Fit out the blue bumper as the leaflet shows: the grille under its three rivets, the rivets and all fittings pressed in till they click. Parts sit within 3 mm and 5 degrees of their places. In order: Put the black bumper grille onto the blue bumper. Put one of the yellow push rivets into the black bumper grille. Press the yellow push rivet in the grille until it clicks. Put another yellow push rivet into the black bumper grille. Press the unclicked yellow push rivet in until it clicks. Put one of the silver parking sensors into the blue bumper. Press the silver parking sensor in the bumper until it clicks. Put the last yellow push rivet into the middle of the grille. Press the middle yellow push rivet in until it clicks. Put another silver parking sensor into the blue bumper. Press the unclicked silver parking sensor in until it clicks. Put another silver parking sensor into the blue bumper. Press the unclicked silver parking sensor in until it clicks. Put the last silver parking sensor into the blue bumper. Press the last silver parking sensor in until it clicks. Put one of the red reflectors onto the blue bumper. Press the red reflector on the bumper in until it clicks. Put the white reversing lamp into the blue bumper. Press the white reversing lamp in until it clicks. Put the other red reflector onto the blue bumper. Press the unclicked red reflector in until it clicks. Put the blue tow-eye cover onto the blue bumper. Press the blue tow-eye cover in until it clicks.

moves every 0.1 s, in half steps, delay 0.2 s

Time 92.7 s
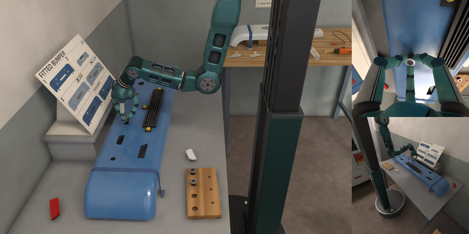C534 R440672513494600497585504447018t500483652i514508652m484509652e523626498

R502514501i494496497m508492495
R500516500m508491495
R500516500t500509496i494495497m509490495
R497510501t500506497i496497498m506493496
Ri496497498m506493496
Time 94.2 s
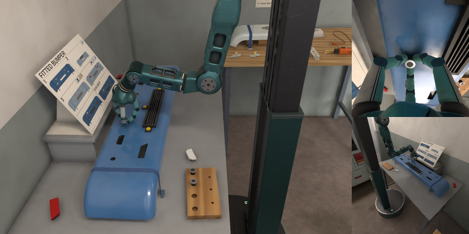C534 R440677513494600497585504447017t500483651i514508652m484509651e523626498

Ri506503501
Rt500497501
Ri503502501
R500498500i503502501
R500494500t500499500
R498488499
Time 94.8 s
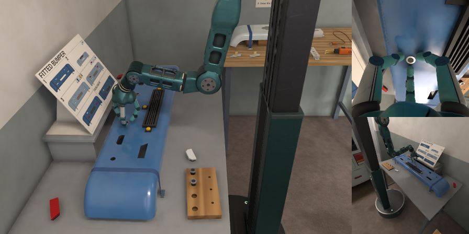C534 R439677513494600497585504447032t500475652i520512652m478512652e523626498

R497482497499500502500
R488486493498500505500
R481492488497500507500
R480498487494500508500
R481504489495500507500
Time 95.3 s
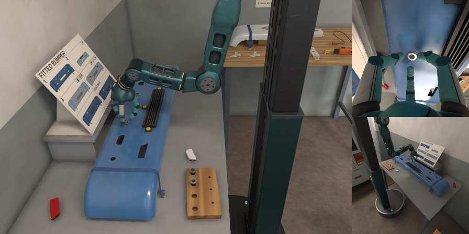C534 R438674512492600496585505447035t500474652i523513653m478513652e523626498

R487510494498500505500
R495512498
R501516498
R501520498
R501524498
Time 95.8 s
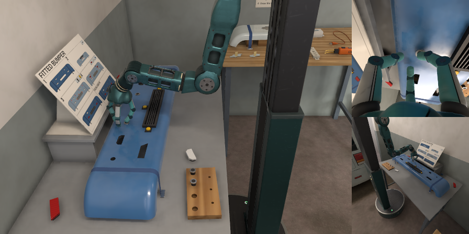C534 R434675510487599493584508447034t500474652i522513652m478513652e522626498

R499528497
hold
Ri504502504
Ri505503505
Ri506503506
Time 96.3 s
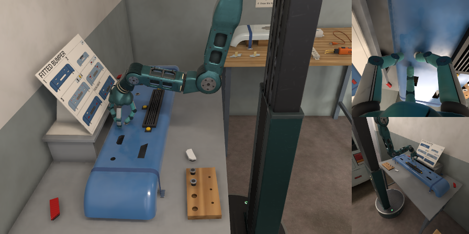C534 R435676510487599494584508447032t500474652i519511649m478513652e522626498

Rt500497500i510506506m497502500
R493510495i511506507
R496496494i512507507
R506476485501500507500i512507506
R522458470504502515500i510506504
